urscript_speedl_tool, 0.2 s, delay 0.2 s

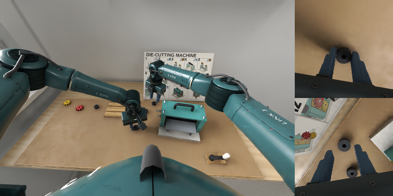R 44 476 472, -1 100 0, 74 1 -67, 40. L -61 513 299, -1 100 1, -96 -1 -28, 28. Base. Camera 539, 0 71 71, 100 0 0

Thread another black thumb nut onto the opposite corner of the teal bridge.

speedl(in_tool([0.001, 0.002, 0.074, 0.00, 0.00, 0.00]), a=5) # right
rq_move(162) # right
speedl(in_tool([0.000, 0.000, 0.000, 0.00, 0.00, 0.00]), a=5) # left
rq_move(254) # left
set_base([0.000, 0.000, 0.00])
